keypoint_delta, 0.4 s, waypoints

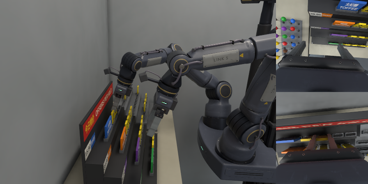R -99 399 938, -34 94 3, 9 0 100, 35. L 51 347 673, -34 94 3, 9 0 100, 107. Base. Camera 620, 1 33 94, 100 -2 0

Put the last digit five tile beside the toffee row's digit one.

R500510500501500508499500493 L500500500500500500500500500 B500500500
